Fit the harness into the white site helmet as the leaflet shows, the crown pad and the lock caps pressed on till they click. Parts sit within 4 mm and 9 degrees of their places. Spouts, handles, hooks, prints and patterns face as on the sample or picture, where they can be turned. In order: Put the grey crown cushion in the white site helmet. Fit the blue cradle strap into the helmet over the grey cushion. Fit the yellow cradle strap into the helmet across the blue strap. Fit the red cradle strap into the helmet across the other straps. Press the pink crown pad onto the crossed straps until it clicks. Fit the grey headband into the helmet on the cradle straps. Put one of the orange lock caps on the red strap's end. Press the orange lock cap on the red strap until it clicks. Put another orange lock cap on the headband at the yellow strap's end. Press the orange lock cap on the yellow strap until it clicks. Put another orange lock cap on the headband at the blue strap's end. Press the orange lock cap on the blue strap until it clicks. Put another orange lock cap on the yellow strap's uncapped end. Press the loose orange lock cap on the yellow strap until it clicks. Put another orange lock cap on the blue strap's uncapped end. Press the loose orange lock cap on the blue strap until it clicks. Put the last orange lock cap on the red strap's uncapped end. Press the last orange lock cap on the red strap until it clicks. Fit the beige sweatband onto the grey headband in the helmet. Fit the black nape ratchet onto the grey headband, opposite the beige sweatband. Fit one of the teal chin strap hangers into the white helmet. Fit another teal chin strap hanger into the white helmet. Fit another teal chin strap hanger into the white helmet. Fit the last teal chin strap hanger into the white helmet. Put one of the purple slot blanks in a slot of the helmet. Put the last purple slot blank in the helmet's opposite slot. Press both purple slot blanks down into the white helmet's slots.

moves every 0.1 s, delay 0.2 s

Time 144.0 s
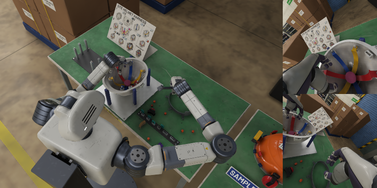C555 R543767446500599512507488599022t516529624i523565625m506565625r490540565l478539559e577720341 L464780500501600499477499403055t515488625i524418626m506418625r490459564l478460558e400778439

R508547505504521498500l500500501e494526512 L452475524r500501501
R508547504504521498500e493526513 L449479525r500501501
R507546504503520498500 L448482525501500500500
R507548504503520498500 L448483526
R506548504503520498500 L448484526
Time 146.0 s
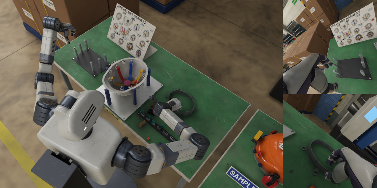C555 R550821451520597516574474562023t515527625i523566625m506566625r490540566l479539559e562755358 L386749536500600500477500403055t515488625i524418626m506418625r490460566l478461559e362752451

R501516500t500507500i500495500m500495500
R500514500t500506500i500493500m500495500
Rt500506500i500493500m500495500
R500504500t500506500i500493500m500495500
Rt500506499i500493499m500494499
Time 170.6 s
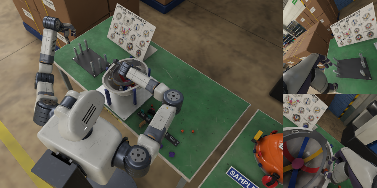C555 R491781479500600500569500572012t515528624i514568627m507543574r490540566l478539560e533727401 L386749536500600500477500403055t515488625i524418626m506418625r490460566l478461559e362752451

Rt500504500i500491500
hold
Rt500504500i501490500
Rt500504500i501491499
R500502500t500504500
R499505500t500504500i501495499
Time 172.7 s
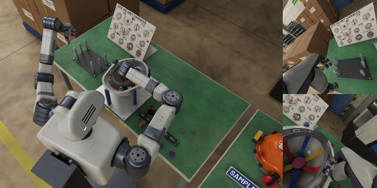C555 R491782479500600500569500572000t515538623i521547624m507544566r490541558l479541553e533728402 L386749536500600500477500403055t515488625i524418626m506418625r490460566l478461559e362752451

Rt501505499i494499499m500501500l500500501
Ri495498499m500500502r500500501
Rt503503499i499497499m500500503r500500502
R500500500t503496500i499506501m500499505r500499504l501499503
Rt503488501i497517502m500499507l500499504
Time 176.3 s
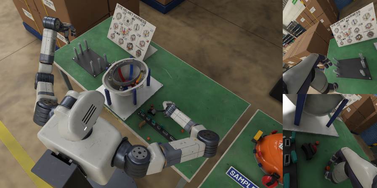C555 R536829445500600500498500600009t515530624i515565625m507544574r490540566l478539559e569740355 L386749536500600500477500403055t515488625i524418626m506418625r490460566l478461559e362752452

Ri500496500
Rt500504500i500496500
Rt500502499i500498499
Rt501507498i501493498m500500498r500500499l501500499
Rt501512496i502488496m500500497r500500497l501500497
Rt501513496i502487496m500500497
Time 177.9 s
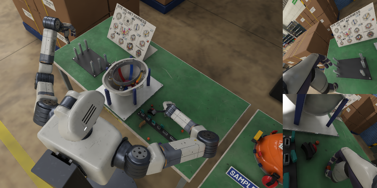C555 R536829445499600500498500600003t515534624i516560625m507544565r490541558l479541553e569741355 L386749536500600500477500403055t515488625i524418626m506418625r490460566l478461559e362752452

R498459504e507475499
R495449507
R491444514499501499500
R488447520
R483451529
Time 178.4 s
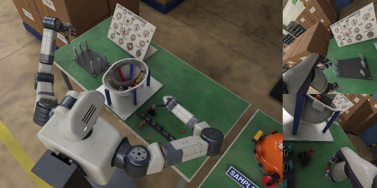C555 R535812447500600501498499600003t515534624i516560625m507544565r490542558l479541553e572733354 L386749536500600500477500403055t515488625i524418626m506418625r490460566l478461559e362752452

R480456534e490479531
R476461539500501500500e485480538
R475466542
R473472545
R472476547
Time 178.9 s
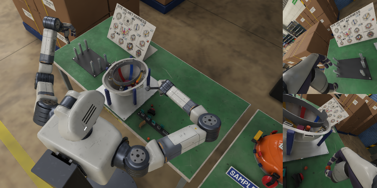C555 R527792460500600500499500600003t515534624i516560625m507544565r490542558l479541553e568722366 L386749536500600500477500403055t515488625i524418626m506418625r490460566l478461559e362752451

R470479549500501500500
R470481549e464492543
R470484549e460493542
R471486549t502507498i501493498
R474493543t502509498i501492498m500500499l500501499
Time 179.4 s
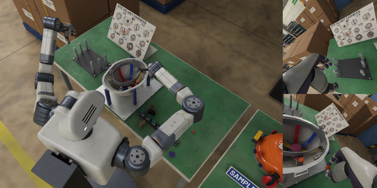C555 R511779484500600499500501600003t515534624i516560625m507544565r490542558l479541553e554718387 L386749536500600500477500403055t515488625i524418626m506418625r490460566l478461559e362752452

R479501535501501500500t502510497i501491497m500501499r500501499
R488510521t501512497i501489497m500501498l500501498
R494514511t501512496i502488496r500501499
R499511503t501511497i502489497
Rt500506498i501493498r499500499
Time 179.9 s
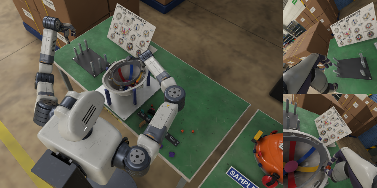C555 R501778501500600499501501600003t516535624i516560625m507545563r490543557l478542551e535719401 L386749536500600500477500403055t515488625i524418626m506418625r490460566l478461559e362752452

Rt500505499i500495499m500500501r499500500l500500501
Rr500499501
Ri501494498m500499502
R500501500501500500500l501499501
R500503500503500500500
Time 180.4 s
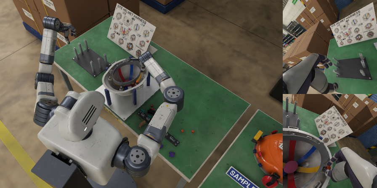C555 R501781501500600500501500600003t516535624i515561626m507545564r490543557l478542552e534721402 L386749536500600500477500403055t515488625i524418626m506418625r490460566l478461559e362752452

R500506500504500500500
R500507499504500500500
R499507499
R499506500
R499506501
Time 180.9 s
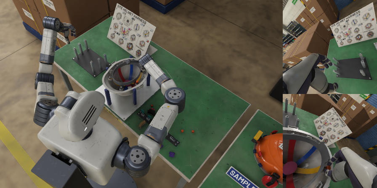C555 R501783501500600505501495600003t516535624i516560625m507544565r490542558l479541552e536722401 L386749536500600500477500403055t515488625i524418626m506418625r490460566l478461559e362752452

R500505500
hold
hold
Rt500503499i500497499
Rt500501500i500499500
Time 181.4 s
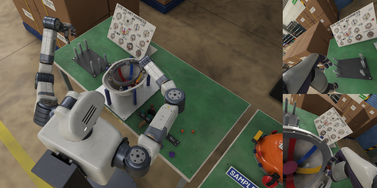C555 R501784501500600505501495600003t515535624i516560625m507544565r490542558l479541552e536724401 L386749536500600500477500403055t515488625i524418626m506418625r490460566l478461559e362752452

Rt500498500i500501500
Rt500496500i500503500
Rt500496500i500503500
hold
Rt500497500i500501500m500500502r500500502l500500502
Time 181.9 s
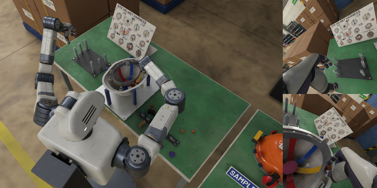C555 R501785501500600505501495600007t515532624i516563625m507544565r490542558l479541552e536724401 L386749536500600500477500403055t515488625i524418626m506418625r490460566l478461559e362752452

Rm500501504r500500504l501498503
R500498501m499500504r500499504l500499505
R500494501r500500503l500499504e500494500
R500491501m500500502r500500502l500500503e499492502
R502491501497500500500m500500502r500500502
R502494501495500501500m500500502l501500502
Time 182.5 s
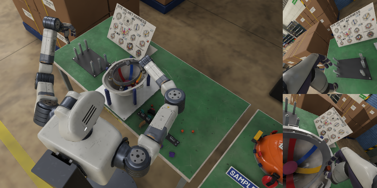C555 R501784502500600505501495600011t515529624i516565625m506544569r490542562l478539557e536723401 L386749536500600500477500403055t515488625i524418626m506418625r490460566l478461559e362752452

R502496501496500501500m500500502r500500502
Rm500500502r500499501l500500501
Rm500500502r500499501
R500500500m500500502r500499501
Rt500504500i500497500m500500502
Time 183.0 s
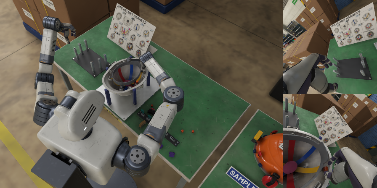C555 R501781502499600500501500600011t515529624i516565625m506544572r490542565l479539560e534721402 L386749536500600500477500403055t515488625i524418626m506418625r490460566l478461559e362752451

R500500500500500499500t500505500i500495500
R499501500t500505500i500495500
Rt500505500i500495500
Rt500504500i501495500
Rt500505500i501495500
Rt500505500i501495500
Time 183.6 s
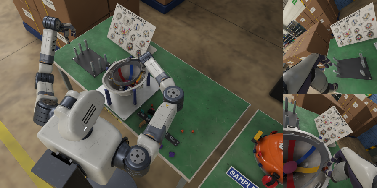C555 R501781502500600500501500600004t515534624i516560626m506544574r490541566l478539560e534721402 L386749536500600500477500403055t515488625i524418626m506418625r490460566l478461559e362752452

R500502500t499505500i500495500
R500504500t500505500i500496500
R500508500t500505498i500494498
R500512499t501511496i502489496m500500497r500500498l501500498
R500516498499500500500t502516494i503484494r500500497
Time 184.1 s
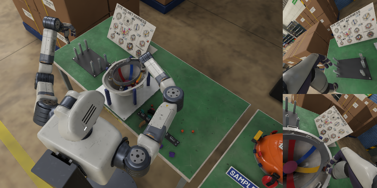C555 R501782502500600501501499600000t515540625i516553626m506544574r490541566l478539560e534721402 L386749536500600500477500403055t515488625i524418626m506418625r490460566l478461559e362752452

R501520498i503484494m500500497l501500497
R501523497m500500497r500500497
R500526497m500500497r500500497l501500497
hold
Rm500500497r500500497l500500498
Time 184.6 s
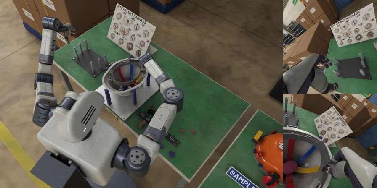C555 R501782502500600502501498600000t516542624i519552626m506544570r490540562l479539557e534723402 L386749535500600501477501403055t515488625i524418626m506418625r490460566l478461559e362752451

R499520498m500500497l500500498
R499512499
R499506500m500500497r499501498l500501498
R499501501
R499500500m500501498
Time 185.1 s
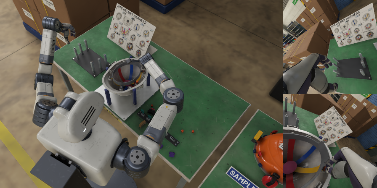C555 R501782502500600502501498600000t516543624i519552626m507544566r491540559l479539553e534723402 L386749536500600500477500403055t515488625i524418626m506418625r490460566l478461559e362752451

Rm500501498r500501499l500501499
Rt501513495m500501499
Ri499486494r500501499l500501499
Rt501510497i499489496r500502499
Rt501508497i500491496m500500501r500501500
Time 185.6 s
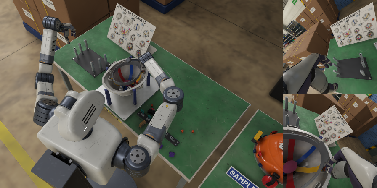C555 R501782502500600500501500600000t515542624i520551626m506545563r490542557l478541552e534722402 L386749536500600500477500403055t515488625i524418626m506418625r490460566l478461559e362752452

R501501500t501500499i500500499m500499504r500499502l500499501
Rt501489500i498512501m500499506r500498506l501498506
Rt501483500i498519501m500498508r500498508l501498507
R501496500i499516500m500500504r500499507l501499506e501495500
R500487499500498500500m500500502l500500504e503490499
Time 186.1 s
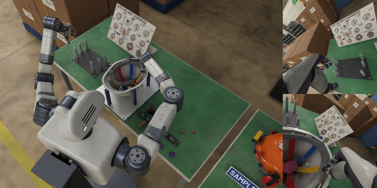C555 R501782502500600500501500600000t514539624i516553625m507544566r490541559l478540553e534722402 L386749536500600500477500403055t515488625i524418626m506418625r490460566l478461559e362752452

R502480493500495499500t500497500i500502499m500500502r500500502l500500502e510487495
R505480482500492500500m500500502e522488487
R510487470500490500500m500500502
R514498457500487501500m500500502
R516506448500484500500
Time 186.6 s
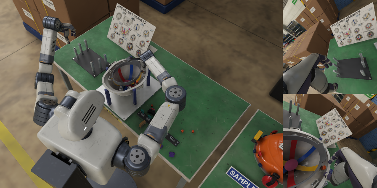C555 R502776499501600500496500600017t515525624i515569625m507544572r490540566l479539560e537718400 L386749536500600500477500403055t515488625i524418626m506418625r490460566l478461559e362752452

R517512443500483500500
R516517444500483500500e539507455
R515525448499483501500e531511459
R513534456499483501500e523516465
R511545466499483501500e514522475
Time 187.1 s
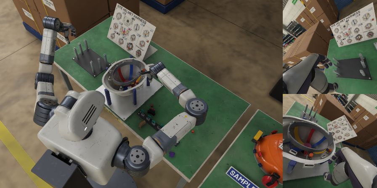C555 R510779475501600501471499596017t515524624i515569625m507544574r490540566l479539560e558719381 L386749536500600500477500403055t515488625i524418626m506418625r490460566l478461559e362752452

R507552478499483500500
R503557489499483500500
R501560496500483500500
R500559499500484500500
R500553500500485500500
